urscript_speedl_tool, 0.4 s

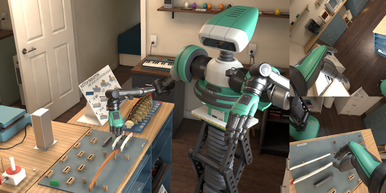R -153 946 1591, -12 95 28, 32 30 -90, 11, tips 16 31 124, 21 57 126, 4 57 125, -10 40 66, -22 39 59. L 310 588 993, 1 100 0, 65 -1 76, 96, tips 15 12 123, 21 -106 124, 4 -106 125, -12 -107 122, -28 -104 102. Base. Camera 1074, 0 42 91, 100 1 0

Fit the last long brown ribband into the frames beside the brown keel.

speedl(in_tool([-0.079, 0.123, -0.029, 0.01, -0.22, -0.69]), a=5) # right
rq_move(227) # right
set_thumb([0.000, 0.000, 0.000]) # right
set_index([0.000, 0.000, 0.000]) # right
set_middle([0.000, 0.000, 0.000]) # right
set_ring([0.000, 0.000, 0.000]) # right
set_little([0.000, 0.000, 0.000]) # right
speedl(in_tool([0.000, 0.000, 0.000, 0.00, 0.00, 0.00]), a=5) # left
rq_move(0) # left
set_thumb([0.000, 0.000, 0.000]) # left
set_index([0.000, 0.000, 0.000]) # left
set_middle([0.000, 0.000, 0.000]) # left
set_ring([0.000, 0.000, 0.000]) # left
set_little([0.000, 0.000, 0.000]) # left
set_base([0.000, 0.000, 0.000])
